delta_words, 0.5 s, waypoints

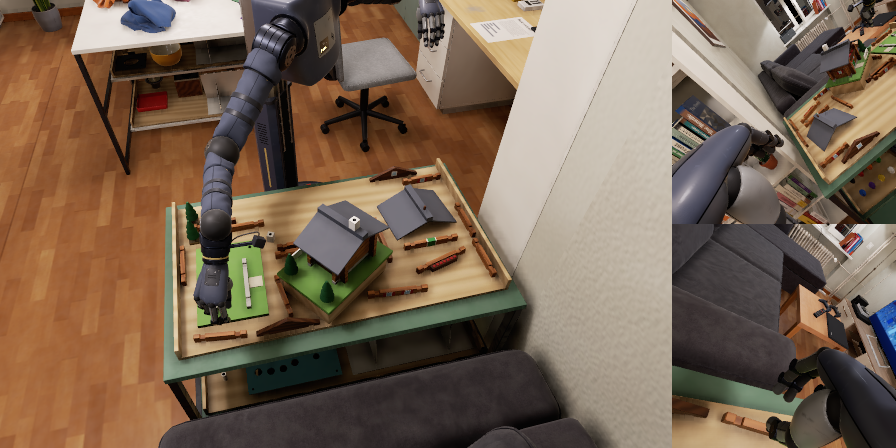R -272 1003 623, 1 100 -2, -10 -2 -100, 24, tips 15 27 124, 24 66 125, 6 66 125, -10 40 66, -22 39 60. L 287 764 1513, 2 97 -26, -8 26 96, 96, tips 15 12 123, 21 -106 124, 4 -106 125, -13 -107 122, -28 -104 102. Base. Camera 1144, 0 74 67, 100 1 0

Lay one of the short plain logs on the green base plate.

R left 33 down 84 near 1 tipaway 1 ccw 11 close 1t500500500i500500500m500500500l500500500 L right 0 B500500500
